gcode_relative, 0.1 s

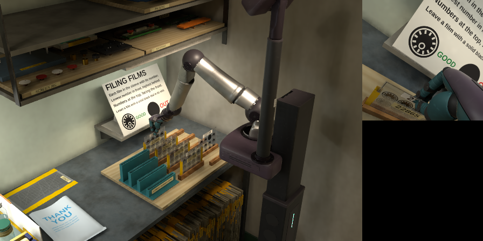R 663 23 158, 12 -1 -99, 99 -8 12, 0, tips 15 41 124, 25 50 126, 6 52 125, -10 43 56, -22 42 51. Camera -699 1371 1275, 58 -66 -48, -75 -66 0

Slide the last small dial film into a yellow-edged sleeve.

G91 G1 X0.2 Y0.1 Z-0.8
